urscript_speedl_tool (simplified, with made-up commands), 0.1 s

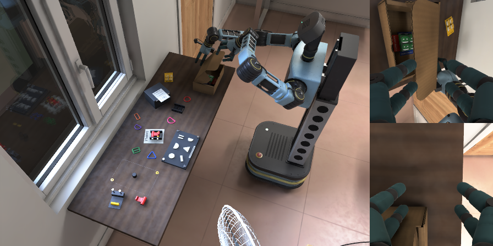R 75 1369 1589, -30 95 12, 36 0 93, 69, tips 18 -43 131, 19 43 131, -19 43 131, -19 -43 132. L 189 1203 1426, -61 76 23, -71 -65 27, 40, tips 19 28 131, 19 -28 131, -19 -28 131, -19 29 131. Base. Camera 1439, -2 79 61, 100 2 0

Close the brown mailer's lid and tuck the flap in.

right: speedl(in_tool([0.000, 0.000, 0.000, 0.00, 0.00, 0.00]), a=5)
right: rq_move(97)
right: set_thumb([0.000, 0.000, 0.000])
right: set_index([0.000, 0.000, 0.000])
right: set_middle([0.000, 0.000, 0.000])
right: set_ring([0.000, -0.004, -0.011])
left: speedl(in_tool([0.003, -0.007, 0.115, 0.54, 0.03, 0.01]), a=5)
left: rq_move(164)
left: set_thumb([0.000, 0.000, 0.000])
left: set_index([0.000, 0.000, 0.000])
left: set_middle([0.000, 0.000, 0.000])
left: set_ring([0.000, 0.000, 0.000])
set_base([0.000, 0.000, 0.00])
